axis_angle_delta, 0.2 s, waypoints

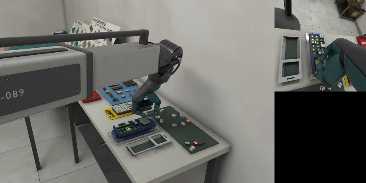R 676 78 57, 7 -27 -96, -60 76 -26, 0, tips 18 37 104, 19 56 104, 7 35 83, -8 30 75, -18 31 67. Base. Camera 176 -379 479, 63 64 -43, 72 -70 1

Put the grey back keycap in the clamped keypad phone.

position: -1.5 0.3 -0.1; rotation: -0.15 0.14 0.98 16.1; thumb: 0.0 0.1 0.0; index: 0.0 -0.2 -0.1; middle: 0.0 0.0 0.0; ring: 0.0 0.0 -0.1; little: 0.1 0.0 0.0
base: 0.0 0.0 0.0
